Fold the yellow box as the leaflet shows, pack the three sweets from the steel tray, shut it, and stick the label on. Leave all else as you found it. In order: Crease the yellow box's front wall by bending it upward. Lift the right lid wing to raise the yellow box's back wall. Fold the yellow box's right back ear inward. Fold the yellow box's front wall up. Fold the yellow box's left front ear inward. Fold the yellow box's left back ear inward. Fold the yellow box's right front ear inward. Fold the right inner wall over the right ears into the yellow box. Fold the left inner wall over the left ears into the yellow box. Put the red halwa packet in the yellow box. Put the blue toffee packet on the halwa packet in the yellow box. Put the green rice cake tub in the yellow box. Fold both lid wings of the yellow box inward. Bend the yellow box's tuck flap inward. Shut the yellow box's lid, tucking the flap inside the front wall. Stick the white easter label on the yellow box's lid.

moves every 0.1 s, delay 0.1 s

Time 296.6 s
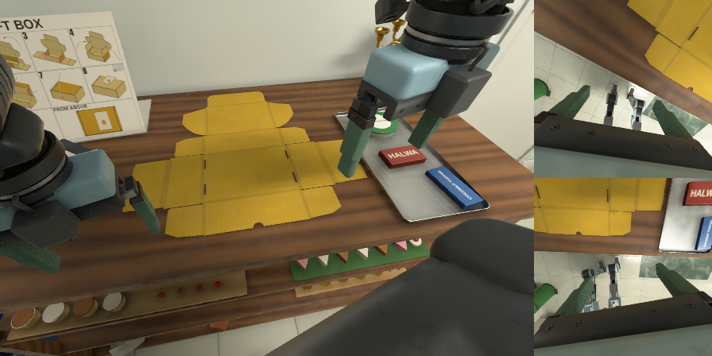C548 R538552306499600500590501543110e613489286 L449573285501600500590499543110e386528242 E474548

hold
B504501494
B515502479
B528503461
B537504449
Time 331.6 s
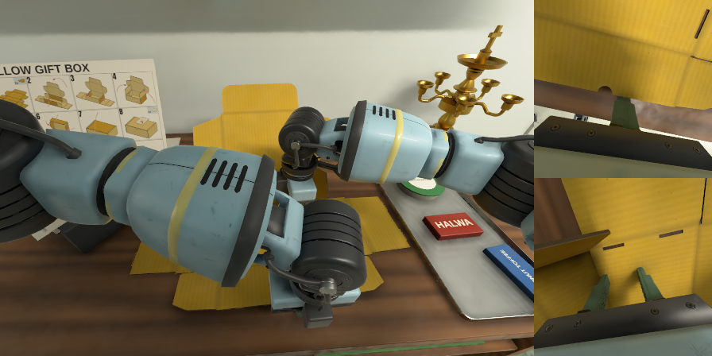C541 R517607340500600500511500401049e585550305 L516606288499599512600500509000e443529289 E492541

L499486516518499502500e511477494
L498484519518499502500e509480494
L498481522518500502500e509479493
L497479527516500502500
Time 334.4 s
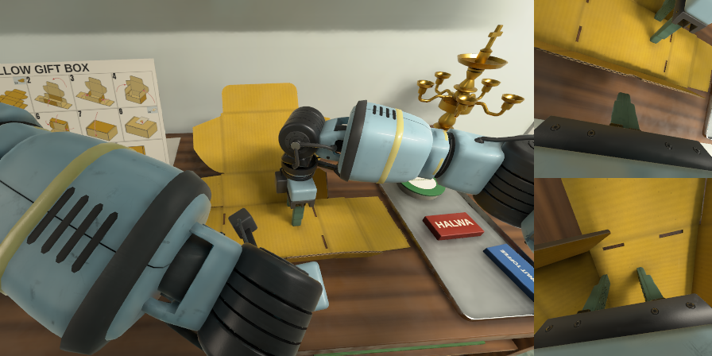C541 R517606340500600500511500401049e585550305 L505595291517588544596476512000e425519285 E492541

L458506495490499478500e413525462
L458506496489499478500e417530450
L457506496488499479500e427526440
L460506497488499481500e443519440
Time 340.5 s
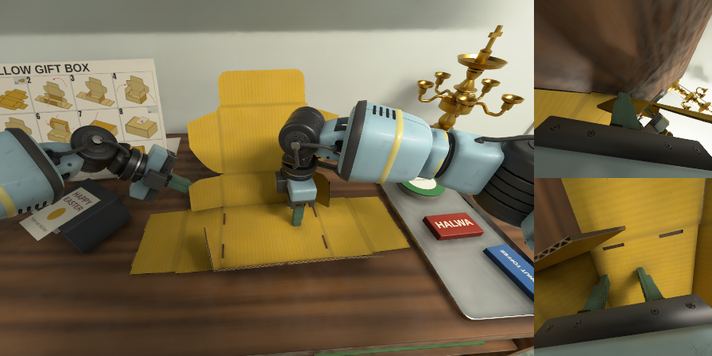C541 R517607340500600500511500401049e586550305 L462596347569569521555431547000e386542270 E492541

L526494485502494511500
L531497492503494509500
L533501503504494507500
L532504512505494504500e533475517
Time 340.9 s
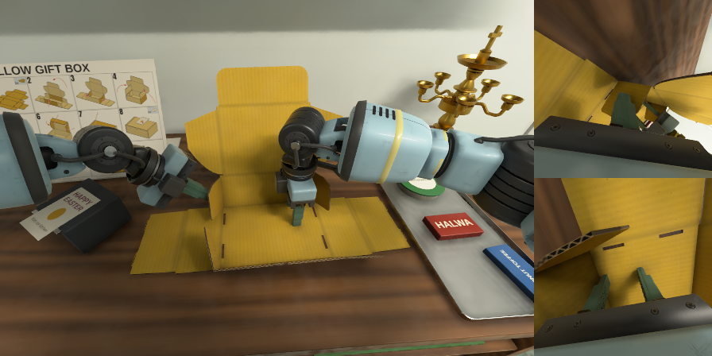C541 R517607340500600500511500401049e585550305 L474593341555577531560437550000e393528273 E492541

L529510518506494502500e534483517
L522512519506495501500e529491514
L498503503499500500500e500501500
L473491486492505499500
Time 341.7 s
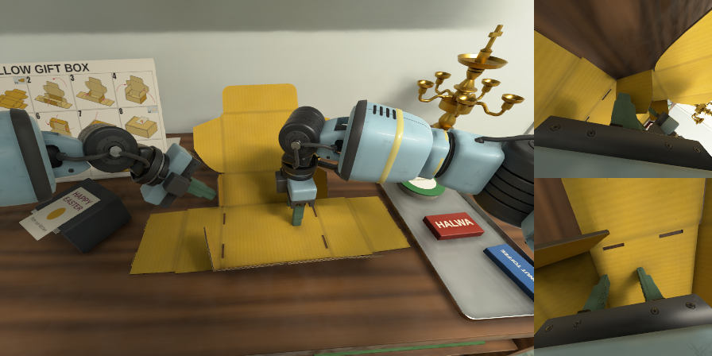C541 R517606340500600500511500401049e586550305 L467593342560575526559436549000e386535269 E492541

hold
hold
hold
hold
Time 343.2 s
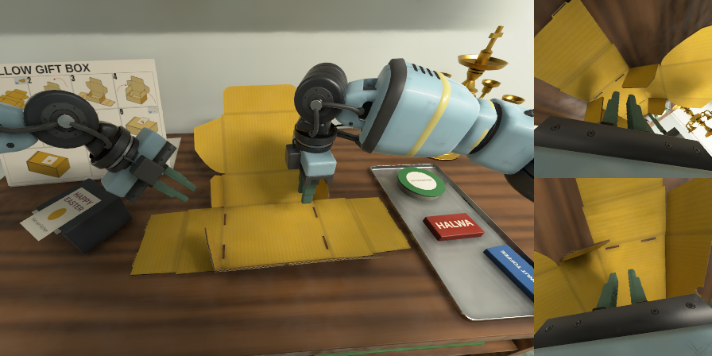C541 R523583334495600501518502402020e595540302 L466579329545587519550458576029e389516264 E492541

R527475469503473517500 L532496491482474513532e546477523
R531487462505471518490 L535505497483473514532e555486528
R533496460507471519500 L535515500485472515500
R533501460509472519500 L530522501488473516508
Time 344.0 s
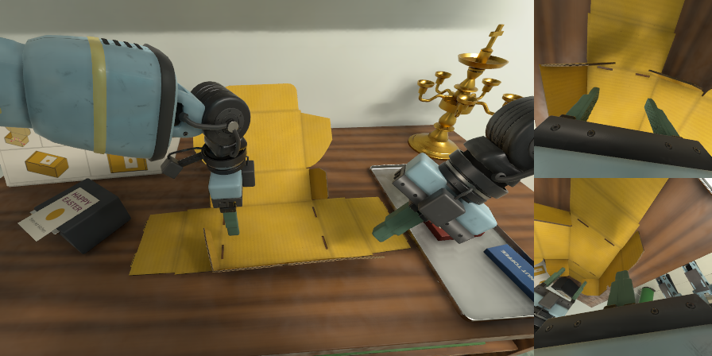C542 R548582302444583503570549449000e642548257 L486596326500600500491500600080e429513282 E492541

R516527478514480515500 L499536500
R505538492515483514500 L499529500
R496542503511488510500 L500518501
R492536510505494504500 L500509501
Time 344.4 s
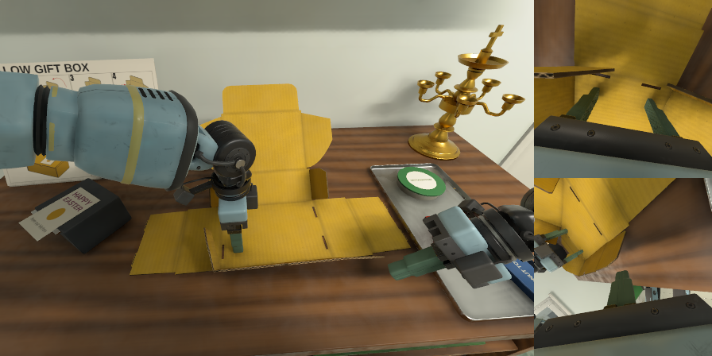C541 R552597298428569503567571478000e646547244 L486607327500600500490500599080e430519285 E492541

R492523510
R496510506
hold
hold
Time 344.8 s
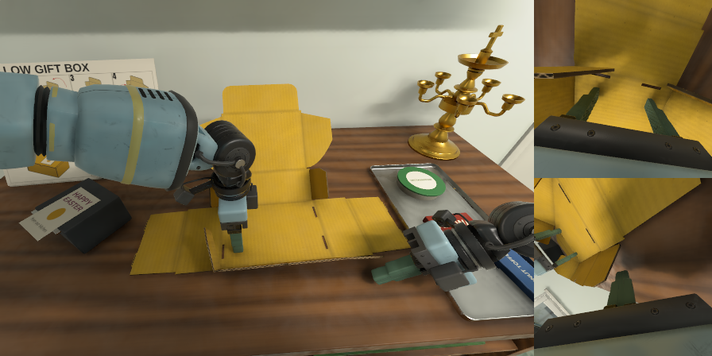C541 R550603300428569503567571480000e645550248 L486607327500600500490500599080e430519285 E492541

R500499503
R499493514
R497487526500499499500
R495487531500496497500e489506528
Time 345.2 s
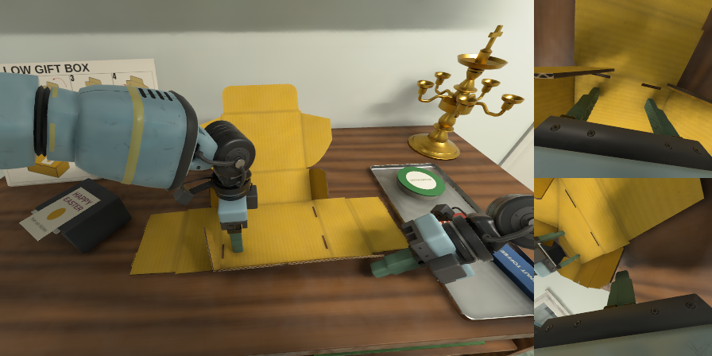C541 R549599306428570502568571481000e644551252 L486607327500600500490500599080e430520285 E492541

R492490531500493495500e485504535
R486491528500492495500
R479493523500492495500
R473494515501491495500
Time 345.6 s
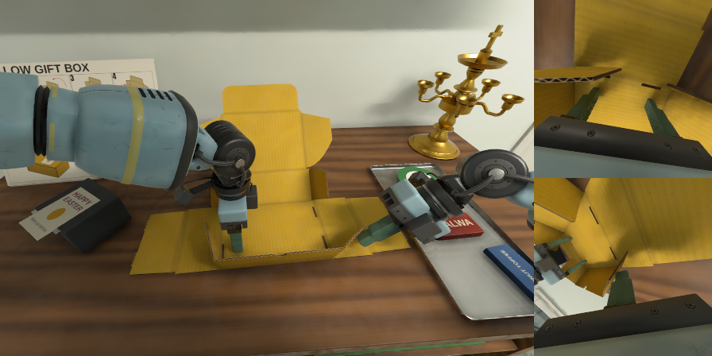C541 R543595317434574494575566489000e636554268 L486607327500600500490500599080e430519285 E492541

R469496506501491494500
R468499496501491494500
R470502489501490495500
R473507483501490495500
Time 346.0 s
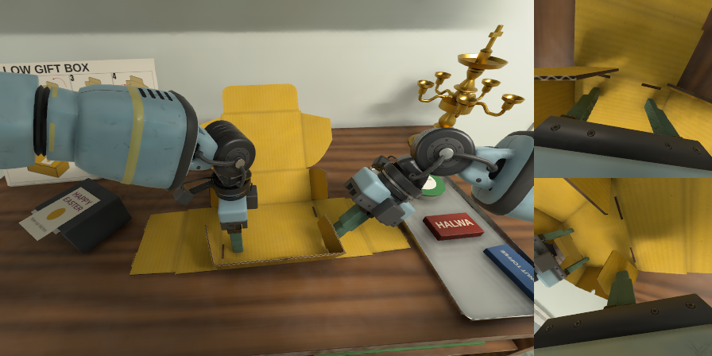C541 R530594316442580486581559501000e626555281 L486607327500600500490500599080e430519285 E492541

R479509484501493496500
R502501502500501501500
R527494519498510506500
R543496519498514508500e532494465
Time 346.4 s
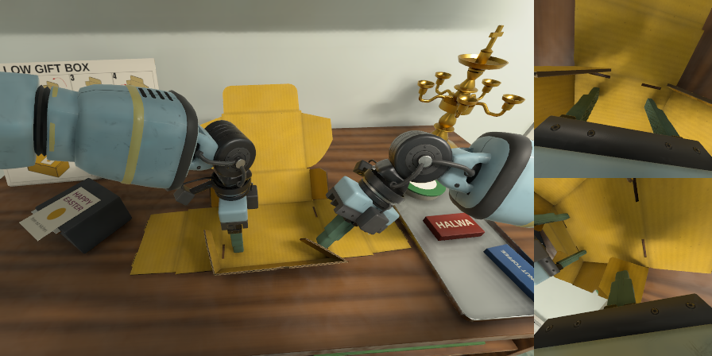C541 R530594315441580487581559500000e627556280 L486607327500600500490500599080e430519285 E492541

R548501511499513506500e532493460 L499509501
R551498508503505491500e520489474 L493509499
R551493510507497475500e504484496 L486509497
R549498518507493466500e493485513 L479509495
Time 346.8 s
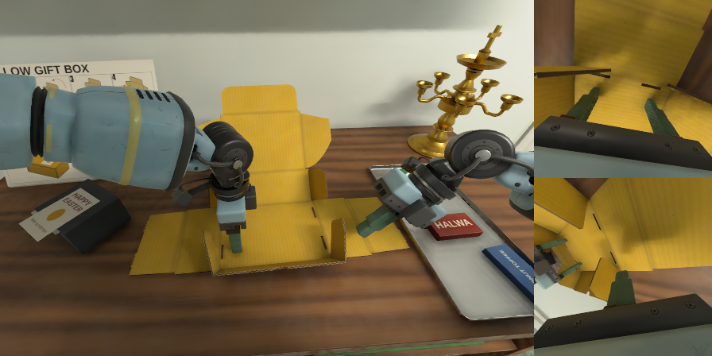C541 R549594319445583495584555494000e635553269 L485607326501600500490500599080e428520285 E492541

R546509527506492465500 L478510494
R543518534505492468500
R537521534504493472500 L494510499
R522514522502496483500
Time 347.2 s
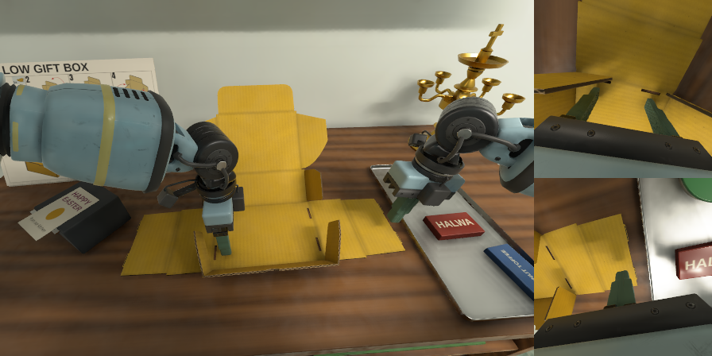C541 R571599331494600499599506509000e629549278 L480606325501600500490500599080e424518283 E492541

R507505509 L497509500
R501500503501500498500
hold
R499501501
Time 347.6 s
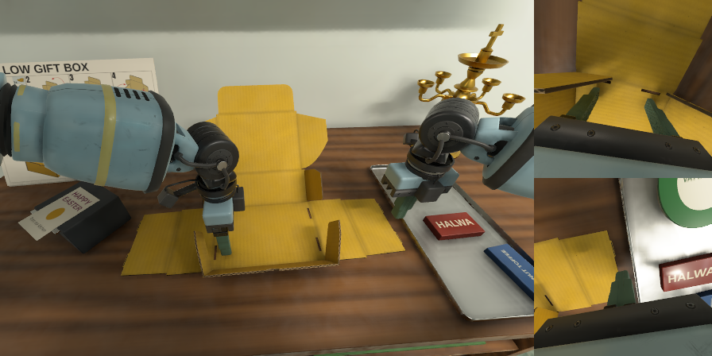C541 R573600333500600500600500510000e628549279 L480606325501600500490500599080e424518284 E492541

hold
hold
R499501501
hold
R499501501
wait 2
L493509499
R500502501 L489509499
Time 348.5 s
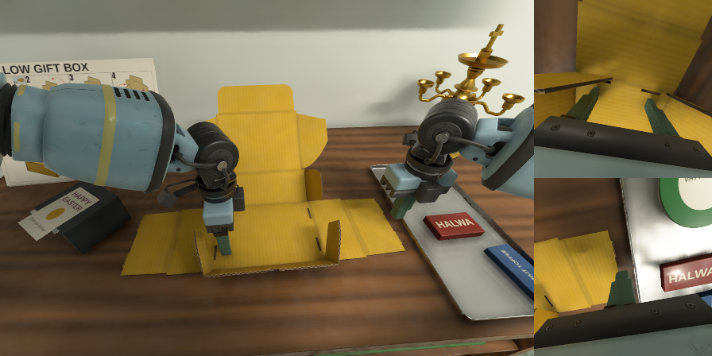C541 R572600333500600500600500510000e627549280 L480606325501600500490500599080e423518283 E492541

R500510502 L485510499
R501517502 L485510498
R501516502 L490510499
R500511501 L495510499
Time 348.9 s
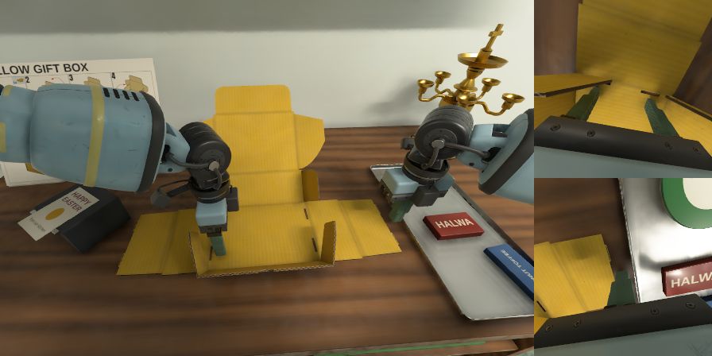C541 R573605334500600500600500510000e627551279 L477606324501600500490500599080e421517283 E492541

R499508501
R499507501
L497509500
hold
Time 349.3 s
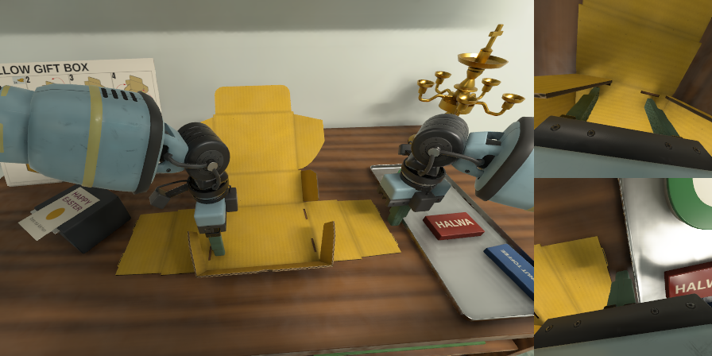C541 R573607334500600500600500510000e628552280 L477607325501600500490500599080e421518283 E492541

hold
R494506499 L498511501
R489505498500501500500 L500512501
R486505498 L500513502
R487505499
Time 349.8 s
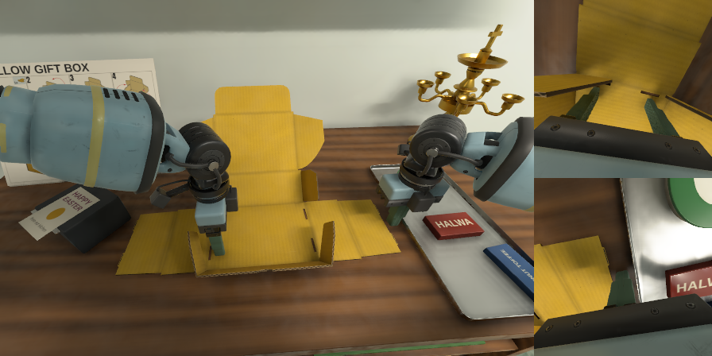C541 R572607334501600501600499509000e627552280 L477607325500600500490500599080e421518283 E492541

R491504500
hold
R494503500
R494501500499500502500
R495497500499500507500
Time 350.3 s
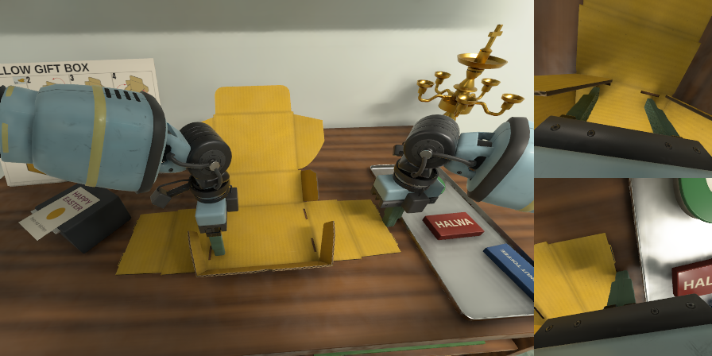C541 R570607333501600501600499508000e626552281 L477607325500600500490500599080e422518283 E492541

R495493501498499513500
R494489501498499515500
R492487501498500514500
R490485500498500513500
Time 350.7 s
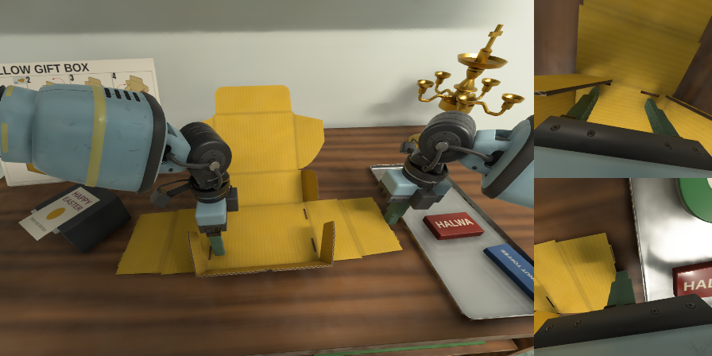C541 R569603333485599499599515508000e630552277 L477607325500600500490500599080e422518283 E492541

R488484500499500512500e505495494
R484483500499499512500e502494498
R479482499499499511500
R474486499
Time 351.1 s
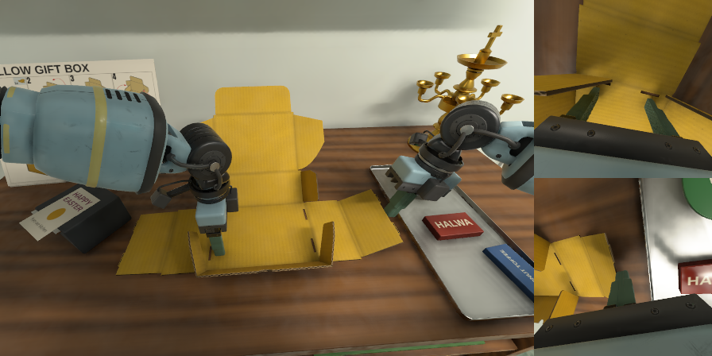C541 R566595333470595498595531508000e631550276 L477607325500600500490500599080e422518284 E492541

R471492498499499503500
R472502499
R476509500
R484518500
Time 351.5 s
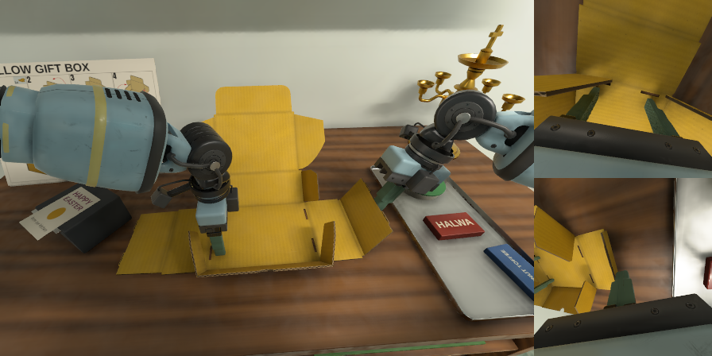C541 R555593332466594497594534508000e627550280 L477607325500600500490500599080e422518283 E492541

R489520500
R488507500
R485495500 L501513502
R482480502
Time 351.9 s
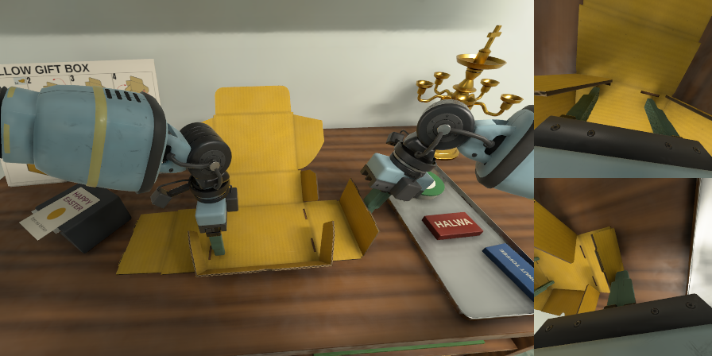C541 R550596331466594497594534508000e625551282 L477607325500600500490500599080e422518283 E492541

R480476501500500500510
R478479501500501501508
R475483501500501502529
R471488500500500505500e487496511
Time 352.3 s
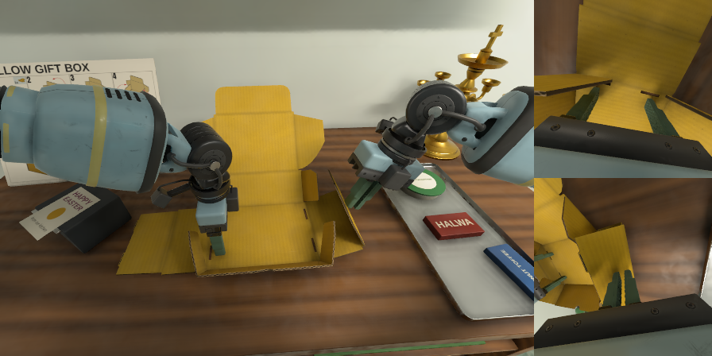C541 R543587331466594497594534508006e622549286 L477607325500600500490500599080e422518283 E492541

R473494500500500506500e490498508
R495500502500500505500e502500498
R519506504
R531509505499500501500
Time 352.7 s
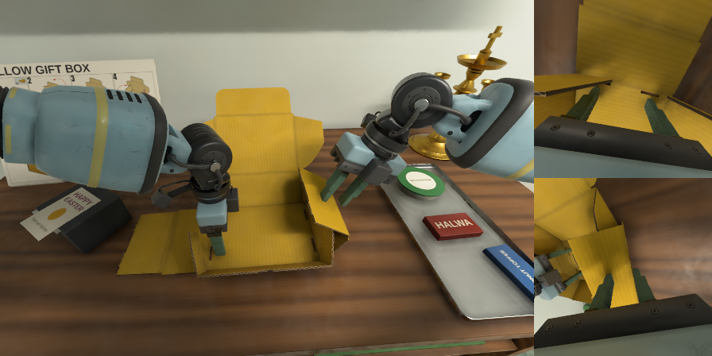C541 R534584330460591497591540508035e619549289 L477607325500600500490500599080e422518284 E492541

R531512505499500501500
R528516504499500503500
R526520504499500505500
R524522504499500506500
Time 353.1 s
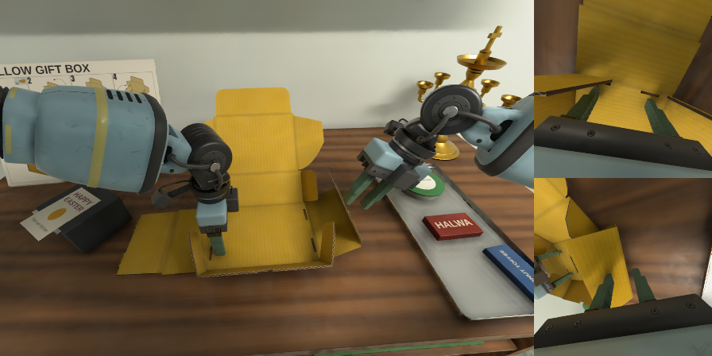C541 R549590331456590496589545508035e628552279 L477607325500600500490500599080e422518284 E492541

R522521504499500505500 L501509501
R514514503500500503500 L501492501
L501471501500501500511e500482493
L500453501
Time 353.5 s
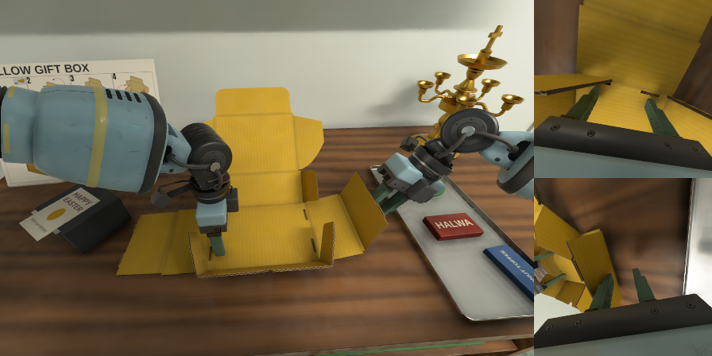C542 R556596332450586496586550507035e632554273 L477604324500600500490500599080e422514281 E492541

R500499499500500500500 L500449499499500500521
L498451500497500500500
L493455503495501499530
L479471511494501499500
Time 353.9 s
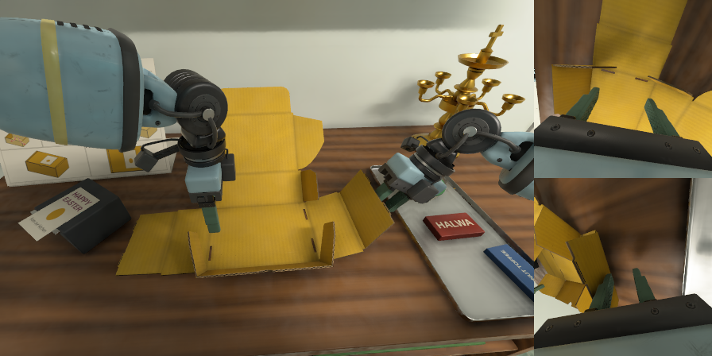C541 R556596332450586496586550508035e632554274 L477585325500600498490502600080e421508278 E492541

L468489516494501499500
L476500512495501500500e495507502
hold
hold
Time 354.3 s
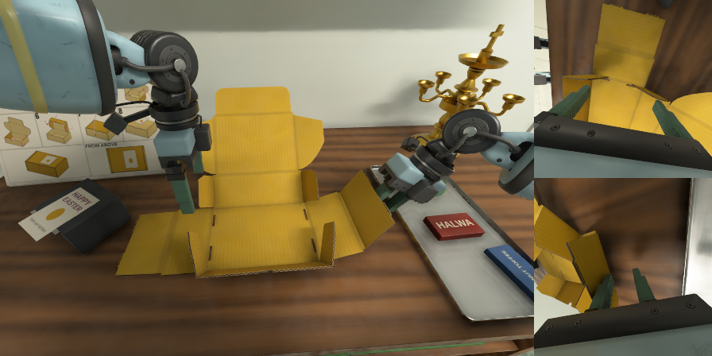C542 R556596332450587496586550507035e632554274 L467577330501599490492510599110e417509277 E492541

hold
hold
hold
R500499499 L500500500
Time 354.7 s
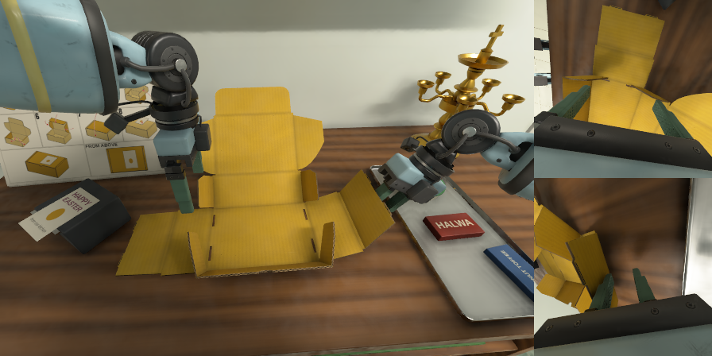C541 R556596332450586496586550507035e632554274 L467577330501599490492510599110e417509278 E492541

L500499499
hold
hold
hold
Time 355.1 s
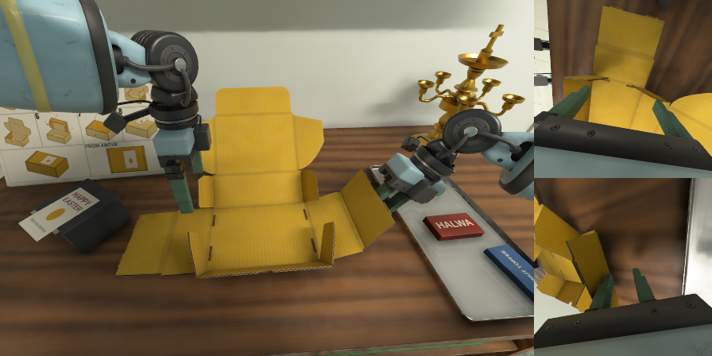C541 R556596332450586496586550507035e632554274 L467577329501599490492510599110e417509277 E492541

L500506500
L499512501
L499515501
L500514501
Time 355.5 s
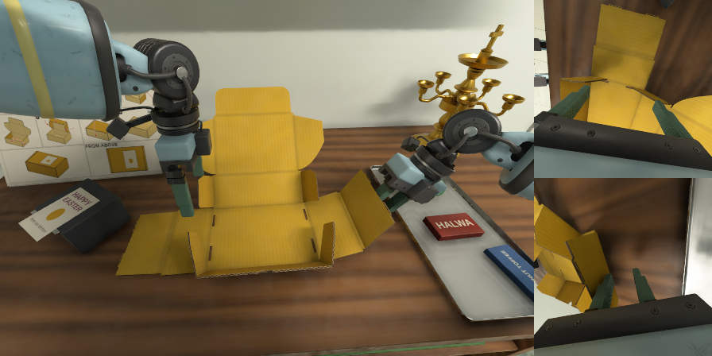C541 R556596332450586496586550507035e632554274 L467581330501599490492510599110e417511278 E492541

L500509500
hold
L501505496
L501505494
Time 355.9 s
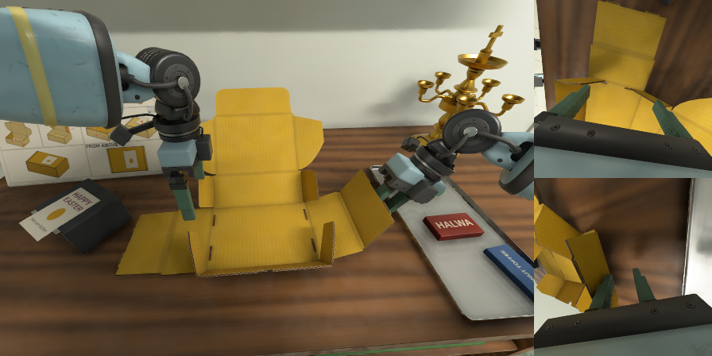C541 R556596332450586496586550507035e632554274 L467582330500600491492509599110e417511279 E492541

L501505492
L501505491
L501505491
L501505492497500499500
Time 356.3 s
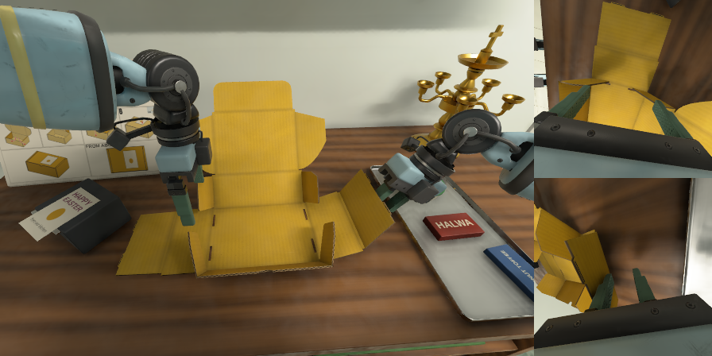C541 R556596332450586496586550507035e632554274 L467582327500600492492508599110e415510278 E492541

L501505492496500499500
L501505493
hold
hold
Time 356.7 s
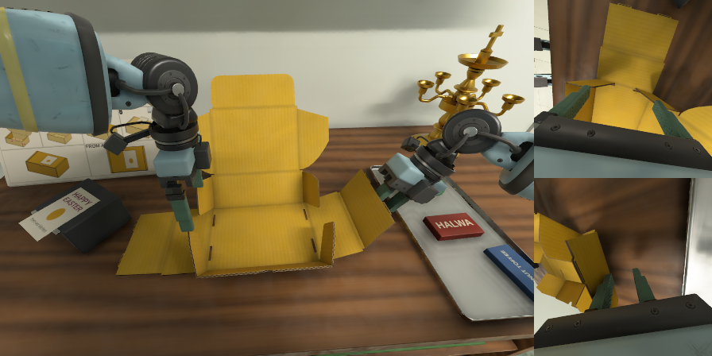C541 R556596332450586496586550507035e632554274 L467583324501599490492510599110e414509277 E492541

hold
L500507499501500500500
L501508500505501501500
L501509500507501501500e494501498
